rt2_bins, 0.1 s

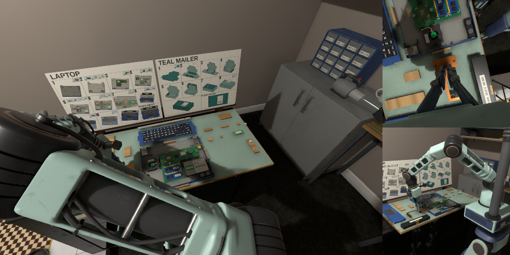R 413 305 58, 1 -28 -96, -100 -5 0, 7. Base. Camera -2 117 686, 68 -16 -72, -23 -97 0

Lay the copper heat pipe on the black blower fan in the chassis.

0 131 117 133 128 128 128 246 128 128 128
